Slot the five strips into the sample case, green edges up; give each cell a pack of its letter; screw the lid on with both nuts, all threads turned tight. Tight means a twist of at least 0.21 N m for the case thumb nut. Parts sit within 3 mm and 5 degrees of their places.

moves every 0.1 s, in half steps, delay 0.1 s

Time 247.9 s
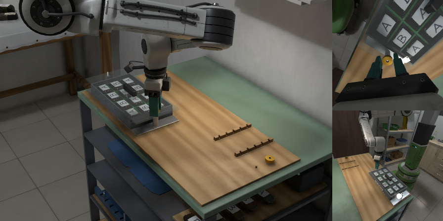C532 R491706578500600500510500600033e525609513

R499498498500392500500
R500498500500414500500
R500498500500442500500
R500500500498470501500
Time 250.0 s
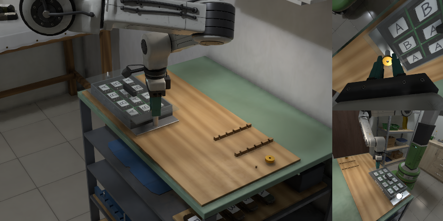C532 R491706578500600500495500600025e525606515

R500498500500614500500
R500498500500614500500
R500498500500614500500
R500498500500614500500
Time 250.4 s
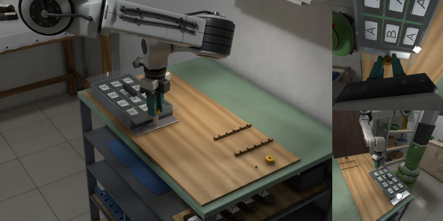C532 R491706578500600500570500571025e524613511

R500498500500614500500e490540476
R500498500500614500500
R499498498500614500500
R499498498500614500500
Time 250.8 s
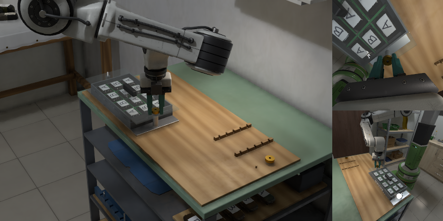C532 R491706578500600500600500497025e522621506

R499498498500614500500e482546478
R499498498500614500500
R499498498500612500500
R497498499500612500500
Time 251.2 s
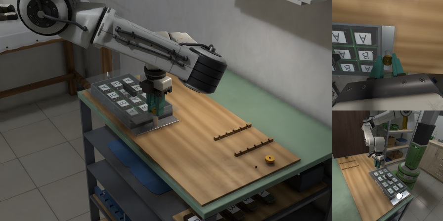C532 R491706578500600500565500424025e518630502

R497498499500614500500e471550483
R498498501500614500500
R498498501500614500500
R498498501500614500500
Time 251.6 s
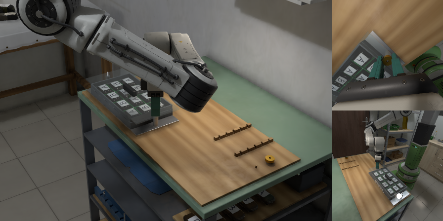C532 R491706578500600500489500401025e513640498

R498498501500608500500
R498498501500586500500e464542491
R498498501500558500500
R498498501500530500500
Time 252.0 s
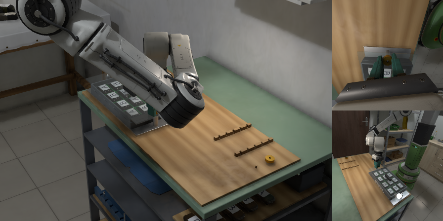C532 R491706578500600500427500431025e505649496

R498498501500510500510
R498498501500500500508
hold
hold
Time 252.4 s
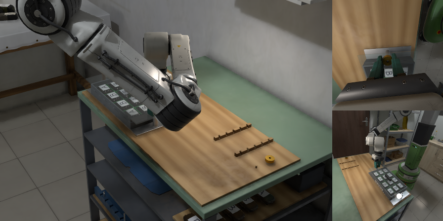C532 R491706578500600500422500437030e503651496

R500498500
hold
hold
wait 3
R500500500500454500500
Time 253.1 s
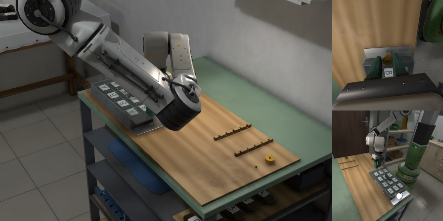C532 R491706578500600500422500437033e503651496

R500500500500408500500
R500498500500388500500
R499498498501388502500
R500498500501386502500
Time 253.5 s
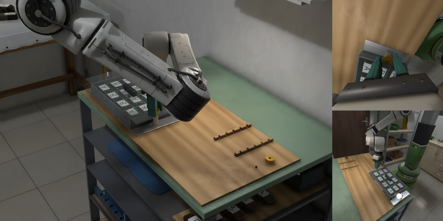C532 R491706578500600500464500407033e510644498

R500500500500386500500e530454514
R500500500500386500500
R499498498500388500500
R500498500500388500500
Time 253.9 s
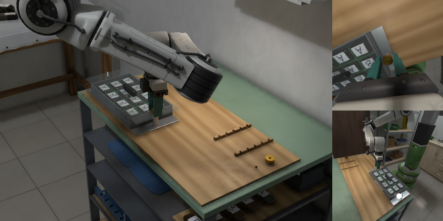C532 R491706578500600500545500411033e516634501

R500500500500386500500
R500500500500386500500e516460519
R500498500500386500500
R500498500499386503500
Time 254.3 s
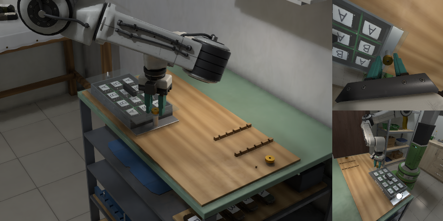C532 R491706578501600500596499472033e521624505

R500500500498386501500
R499500498500386500500
R499498498500386500500e507470514
R500498500500388500500
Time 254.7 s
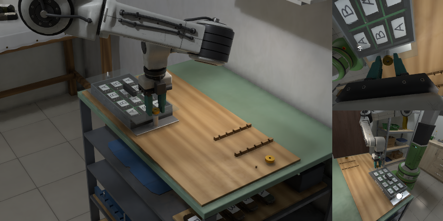C532 R491706578500600500585500552033e523615510

R500500500500388500500
R500500500501386502500
R500498500498386501500
R500498500500386500500
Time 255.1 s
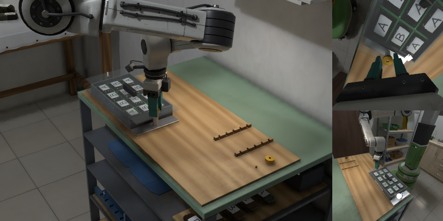C532 R491706578500600500520500598033e525608513

R500498500500390500500
R499500498500414500500
R500500500500442500500e500494504
R500500500500470500500
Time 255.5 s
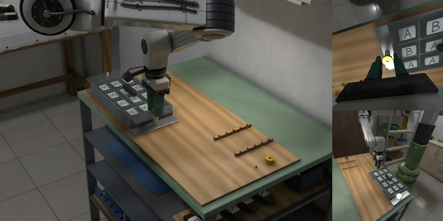C532 R491706578500600500448500585033e525602517

hold
hold
R500500500500500500476
hold
hold
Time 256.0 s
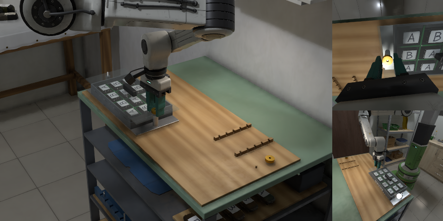C532 R491706578500600500437500577033e525602517

R499498498
hold
hold
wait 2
R497498499500528500500
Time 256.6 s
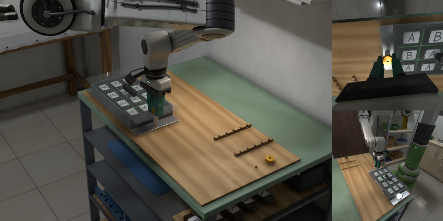C532 R491706578500600500437500577025e525602517

R497498499500556500500
R499498498500568500500
R499498498500566500500
R499498498500552500500
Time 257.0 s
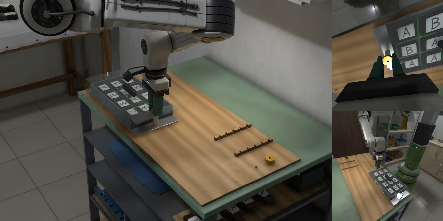C532 R491706578500600500464500593025e525604516

R498498501500538500500
R498498501500532500500
R498498501500532500500
R500498500500532500500
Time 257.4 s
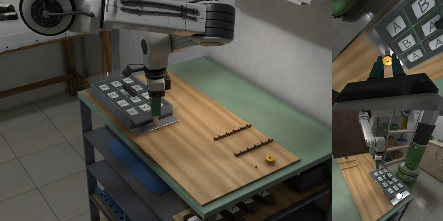C532 R491706578501600500494500600025e525606515

R500498500501534502500
R498498501501534502500
R498498501500534500500
R498498501500534500500
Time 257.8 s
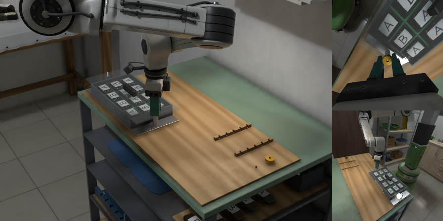C532 R491706578500600500518500598025e525608514

R498498501500534500500
R498498501500534500500
R498498501500532500500
R498498501501520502500
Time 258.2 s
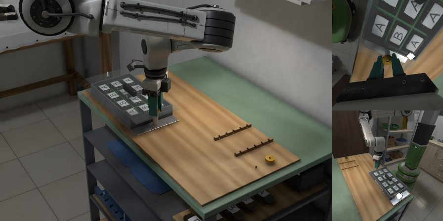C532 R491706578501600500540500592025e524610513

hold
R498498501500504500500
hold
hold
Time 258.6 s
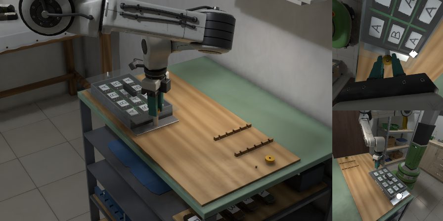C532 R491706578500600500548500588025e524610512

hold
R498498501501502502512
hold
hold
hold
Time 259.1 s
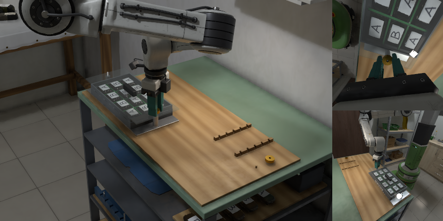C532 R491706578500600500548500588031e524610512

hold
hold
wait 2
R504476496
R513456491e508474480
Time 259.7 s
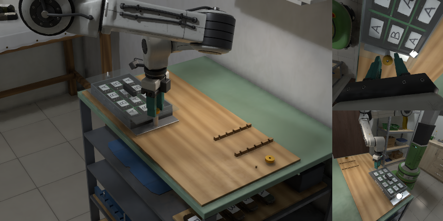C532 R491705578500600500549500587037e524610512

R546460475499496498500e512470456
R579480456500494500500
R598492446500492500500
R600496445500492500500
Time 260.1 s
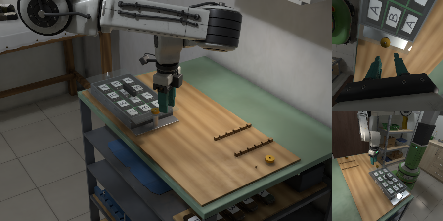C532 R503699571500600500546500589037e526605503

R600500445500490500500
R601500443500490500500
R600500445500490500500
R600498445500490500500
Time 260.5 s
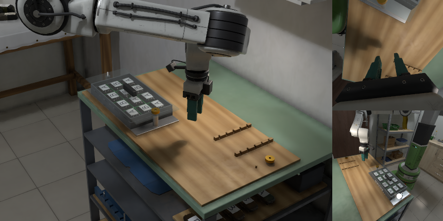C532 R523699560500600500540500592037e527601488

R600498445499490498500
R600500445499490498500
R600500445500490500500
R600502445500490500500
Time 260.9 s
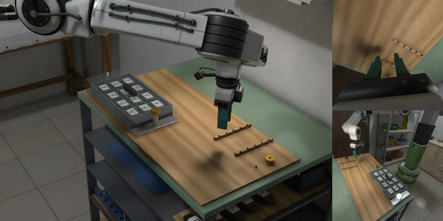C532 R544699548500600500533500594037e525600479

R598508446500490500500
R596516447500490500500
R590534448499492498500
R579548456501492497500
